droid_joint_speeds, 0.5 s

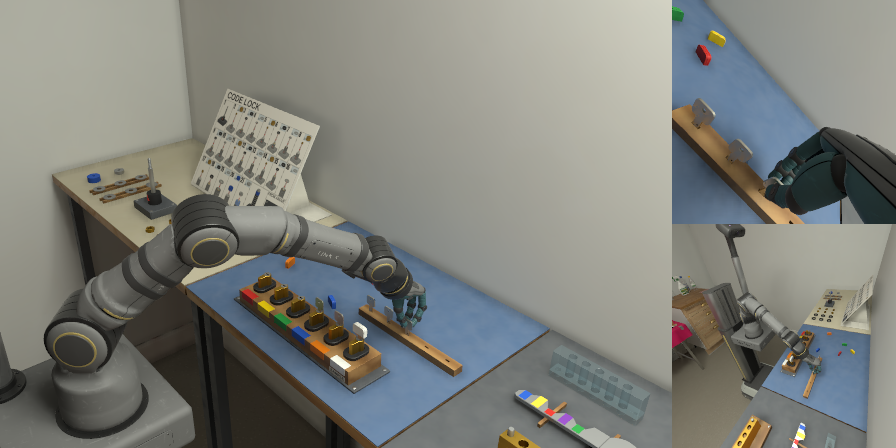R joints 42 43 26 80 -2 26 -26, 602 -186 48, 0 0 -100, 100 0 0, 2, tips 13 31 104, 18 45 106, 4 47 105. Torso joints 513. Base. Camera -201 -900 823, 58 67 -47, 76 -65 1

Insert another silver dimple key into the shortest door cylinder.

[0.00, -0.07, 0.01, -0.03, 0.01, 0.10, 0.02, 1.00, 0.002, 0.016, -0.006, -0.002, -0.010, -0.005, 0.000, 0.000, -0.001, 0.000, 0.000, 0.000, 0.000]
